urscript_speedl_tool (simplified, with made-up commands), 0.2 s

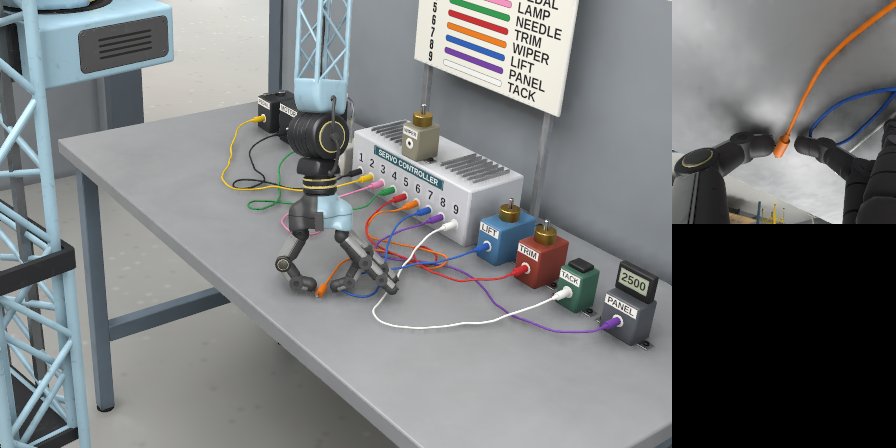R 16 862 1441, 7 96 -27, 100 -8 -2, 23, tips 0 -23 156, 30 124 157, 0 23 160, -30 122 159. Camera 866, 2 45 89, 100 -4 0

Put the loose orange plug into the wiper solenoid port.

speedl(in_tool([0.001, 0.000, -0.010, 0.00, 0.00, 0.00]), a=5)
rq_move(226)
set_thumb([0.000, 0.021, 0.000])
set_index([0.000, 0.000, 0.000])
set_middle([0.000, -0.019, 0.000])
set_ring([0.000, 0.000, 0.000])
